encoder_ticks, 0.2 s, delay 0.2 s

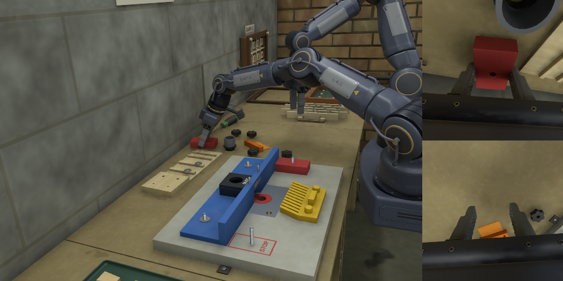R joints 7 19 25 111 -32 61 -1, 400 -172 132, 0 0 -100, -58 81 0, 50. L joints -38 86 -47 35 18 55 31, 708 -59 26, 40 6 -91, -15 99 0, 49. Torso joints 521. Base. Camera 141 1087 503, 40 -85 -35, -91 -40 -6
2133,2270,2329,3312,1689,2745,2035,50,1620,3022,1508,2446,2257,2670,2400,49,521,0,0,2048

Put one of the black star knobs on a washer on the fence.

2132,2268,2329,3312,1690,2746,2035,50,1556,2886,1497,2646,2264,2624,2314,39,521,0,0,2048
